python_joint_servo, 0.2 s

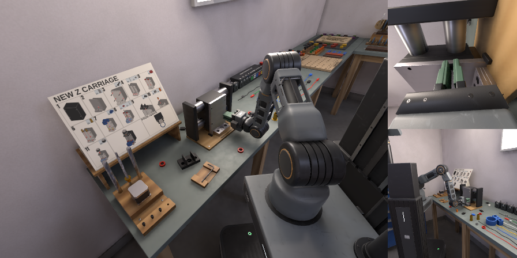R joints 94 56 113 -47 -82 -89, 157 -516 82, 67 -74 -1, -9 -7 -99, 9. Torso joints 479. Base. Camera 337 301 637, 0 -80 -61, -100 6 -8
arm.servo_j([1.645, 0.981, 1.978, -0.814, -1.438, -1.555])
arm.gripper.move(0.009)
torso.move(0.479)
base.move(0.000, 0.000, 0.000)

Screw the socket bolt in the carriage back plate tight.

arm.servo_j([1.645, 0.982, 1.979, -0.814, -1.446, -1.507])
arm.gripper.move(0.024)
